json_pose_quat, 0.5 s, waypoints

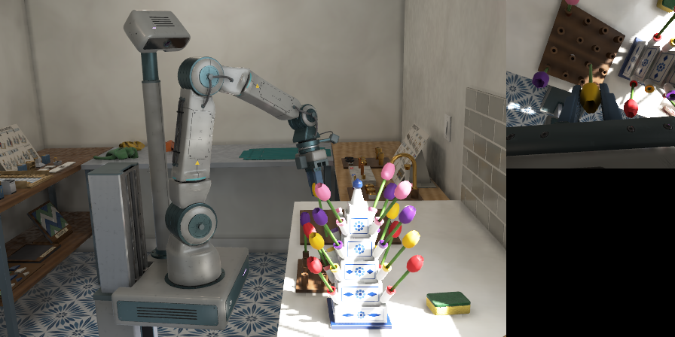R 385 219 1179, 19 -15 -97, 54 -81 23, 24. Base. Camera 477 -1297 1608, -18 96 -23, 98 17 -4
{"arm": {"position": [0.385, 0.219, 1.179], "rotation": [0.100, 0.948, 0.293, 0.070], "gripper": 0.024}, "base": [0.000, 0.000, 0.000]}

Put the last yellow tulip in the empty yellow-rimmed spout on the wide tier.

{"arm": {"position": [0.364, 0.088, 1.205], "rotation": [0.229, 0.918, 0.285, 0.152], "gripper": 0.022}}
